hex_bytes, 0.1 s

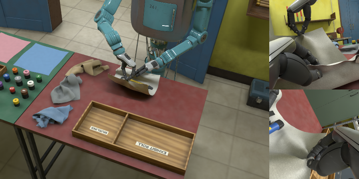R 23 1110 1204, -12 93 -34, 94 0 -35, 0, tips 14 44 122, 20 57 125, 4 52 122. L 84 1210 1349, -76 64 -13, 30 52 80, 0, tips 16 -43 123, 22 -56 125, 4 -52 124. Base. Camera 2025, 4 70 71, 100 -6 0

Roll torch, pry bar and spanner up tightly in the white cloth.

7D88008228027DE7FCFFF8008008008008008008008008008107E77EA76E7F8788FFF800800800800800800800800800800800800
